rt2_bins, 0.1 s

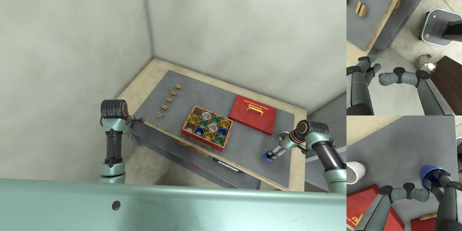R 389 -538 936, 0 0 -100, -71 70 0, 16, tips 0 26 99, 12 67 146, -12 49 146. L 403 214 1038, 7 0 -100, -98 -18 -7, 19, tips 0 -26 100, 12 -66 146, -12 -59 147. Base. Camera 121 1 1677, 52 2 -85, 4 -100 0

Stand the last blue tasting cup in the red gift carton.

0 133 138 140 128 128 122 223 128 128 128 128 128 128 128 128 128 128 128 128 128 128 128 217 128 128 128 128 128 128 128 128 128 128 128 128
